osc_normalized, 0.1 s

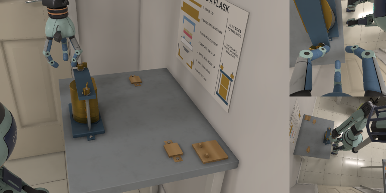R 243 149 177, 1 0 -100, -81 59 -1, 47, tips 0 -33 147, 27 16 147, -27 15 146. Base. Camera 245 -788 605, 24 82 -53, 96 -27 3

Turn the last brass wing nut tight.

[0.052, 0.034, 0.002, 0.001, 0.008, 0.024, 0.35, 0.000, 0.000, 0.000, 0.000, 0.000, 0.000, 0.000, 0.000, 0.000, 0.000, 0.000, 0.000]
